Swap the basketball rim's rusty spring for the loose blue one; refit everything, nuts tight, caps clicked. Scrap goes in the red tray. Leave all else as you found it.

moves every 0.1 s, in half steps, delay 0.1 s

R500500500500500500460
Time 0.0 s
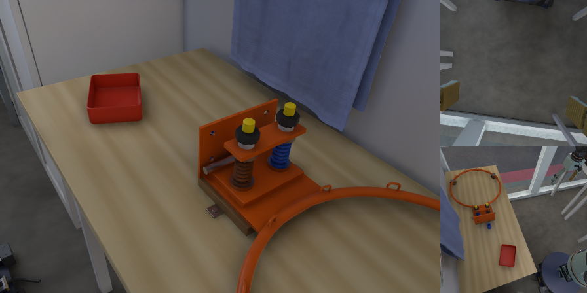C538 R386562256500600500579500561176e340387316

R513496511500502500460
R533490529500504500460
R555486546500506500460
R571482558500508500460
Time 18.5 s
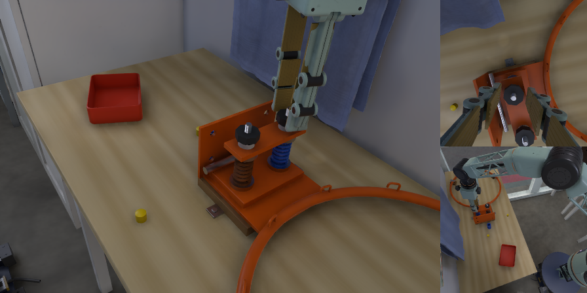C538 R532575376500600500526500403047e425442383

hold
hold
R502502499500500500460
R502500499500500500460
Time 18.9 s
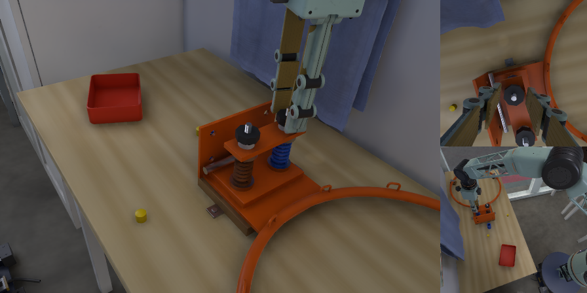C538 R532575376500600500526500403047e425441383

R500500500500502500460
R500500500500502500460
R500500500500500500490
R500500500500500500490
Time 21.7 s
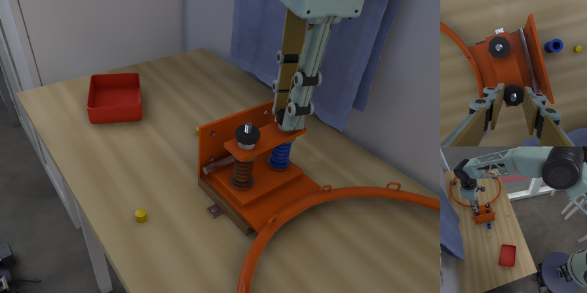C538 R532575376500600500470500595033e425441383

R503496501500420500500
R503496501500420500500
R503496501500420500500
R501496502500420500500
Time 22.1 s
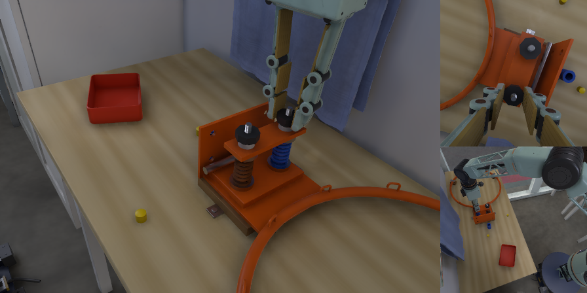C538 R532575376500600500421500561033e425441383

R501496502500420500500
R501496502500420500500
R501496502500420500500
R501496502500422500500
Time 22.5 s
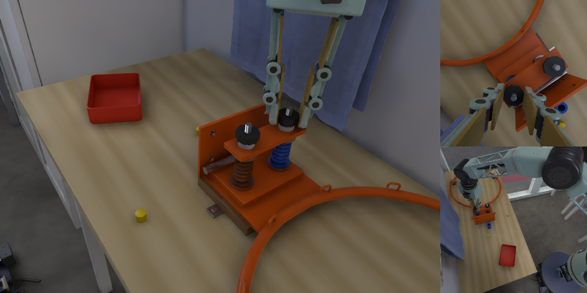C538 R532575376500600500400500505033e425441383

R501496502500422500500
R501496502500420500500
R501494502500420500500
R501494502500420500500
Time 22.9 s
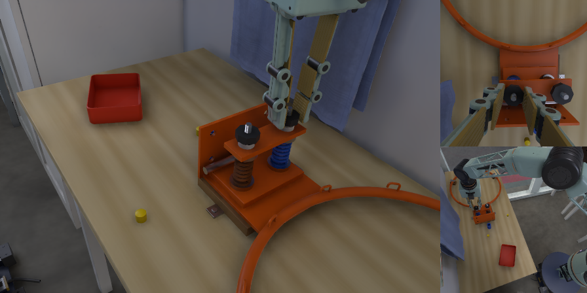C538 R532575376500600500415500448033e425441383

R500494500500420500500
R500494500500420500500
R500494500500430500500
R498494501500460500500
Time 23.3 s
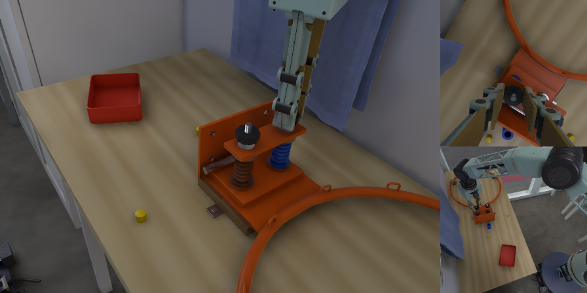C538 R532575376500600500459500409033e425441383

hold
hold
R500498500500502500514
R500500500500506500500
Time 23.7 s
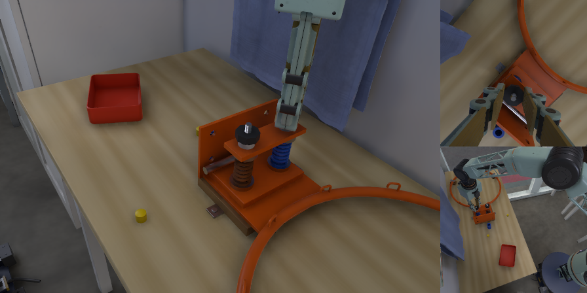C538 R532575376500600500470500405033e425441383

R500500500500534500500
R498502501500566500500
R498502501500580500500
R500502500500580500500
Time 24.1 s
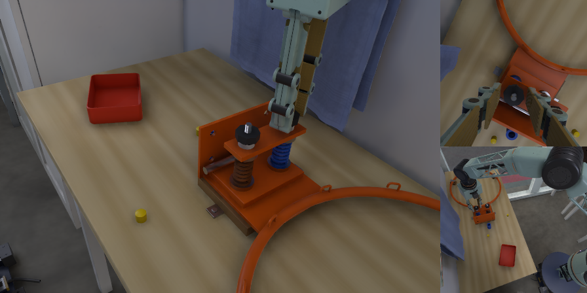C538 R532575376500600500440500420048e425441383

R500500500500580500500
R500500500500580500500
R500500500500580500500
R500500500500580500500
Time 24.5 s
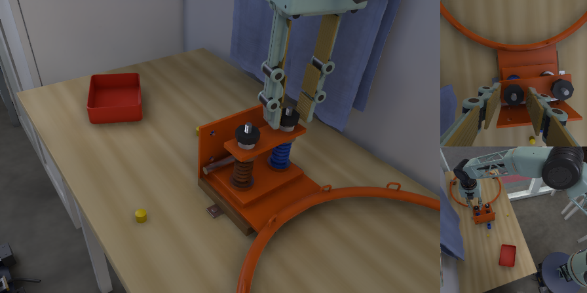C538 R532575376500600500405500468048e425441383

R500500500500580500500
R500500500500580500500
R500500500500580500500
R500500500500580500500
